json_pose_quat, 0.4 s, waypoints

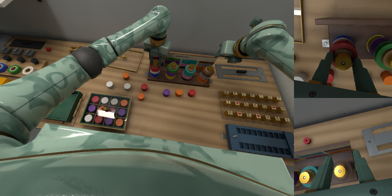R 567 -273 177, 57 1 -82, 1 -100 -1, 37. L 549 24 110, 0 0 -100, -22 -98 0, 37. Base. Camera 122 8 568, 43 6 -90, 14 -99 0
{"right": {"position": [0.567, -0.273, 0.177], "rotation": [0.006, -0.955, -0.005, -0.298], "gripper": 0.037}, "left": {"position": [0.549, 0.024, 0.110], "rotation": [0.002, 0.994, -0.111, 0.000], "gripper": 0.037}, "base": [0.000, 0.000, 0.000]}

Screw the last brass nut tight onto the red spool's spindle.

{"left": {"rotation": [0.002, 0.938, 0.346, 0.000]}}
